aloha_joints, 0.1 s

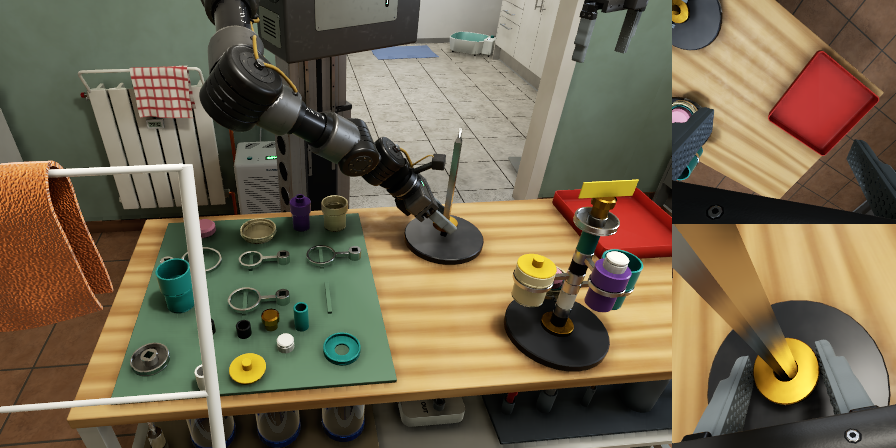R joints 74 22 -121 101 -6 -22 -98, 496 10 59, 30 65 -70, 91 -42 0, 51. L joints 129 25 -127 91 -71 35 150, 563 264 393, 0 0 -100, 0 100 0, 110. Torso joints 813. Base. Camera 1121 -602 647, -71 39 -58, 48 87 0
[2.258, 0.437, -2.222, 1.587, -1.244, 0.608, 2.617, 1.00, 1.294, 0.385, -2.119, 1.768, -0.101, -0.393, -1.714, 0.46, 0.813, 0.000, 0.000, 0.000]

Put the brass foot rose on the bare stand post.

[2.258, 0.437, -2.222, 1.587, -1.244, 0.608, 2.617, 1.00, 1.253, 0.374, -2.128, 1.718, -0.068, -0.378, -1.749, 0.37, 0.814, 0.000, 0.000, 0.000]
